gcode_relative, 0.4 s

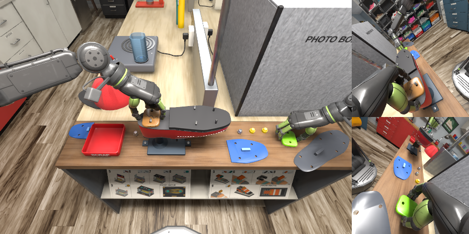R 463 -432 838, 1 4 -100, 23 97 4, 49, tips 15 13 124, 24 77 125, 6 77 125, -9 40 62, -21 40 56. L 444 78 985, -1 -4 -100, -1 100 -4, 39, tips 15 -10 124, 16 -82 126, 6 -45 63, -10 -43 56, -22 -41 51. Base. Head 0 50. Camera 101 -1 1393, 64 0 -77, 0 -100 0

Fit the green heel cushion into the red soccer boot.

T1 G91 G1 X0.0 Y-0.3 Z12.8 A0.0 B0.0 C0.0 S34.4
T1 M100 (ring) -0.9 0.0 -3.1
T1 M100 (little) -0.6 0.0 -2.4
T2 G91 G1 X-0.6 Y0.5 Z10.9 A0.0 B0.0 C0.0 S16.5
T2 M100 (thumb) -0.2 -7.1 -0.6
T2 M100 (index) 0.2 8.0 -0.3
